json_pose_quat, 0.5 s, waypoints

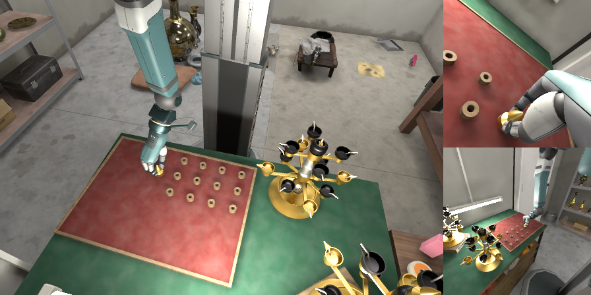R 474 -68 38, 0 0 -100, 98 -20 0, 3, tips 15 33 124, 16 59 126, 6 44 69. Base. Camera 844 251 700, -61 -19 -77, -33 94 3
{"arm": {"position": [0.474, -0.068, 0.038], "rotation": [0.002, -0.775, -0.632, 0.001], "gripper": 0.003, "thumb": [0.015, 0.033, 0.124], "index": [0.016, 0.059, 0.126], "middle": [0.006, 0.044, 0.069]}, "base": [0.000, 0.000, 0.000]}

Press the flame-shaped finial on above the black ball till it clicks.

{"arm": {"position": [0.474, -0.068, 0.080], "rotation": [0.001, -0.775, -0.631, 0.001], "gripper": 0.000, "thumb": [0.017, 0.048, 0.120], "index": [0.018, 0.044, 0.120], "middle": [0.007, 0.044, 0.065]}}
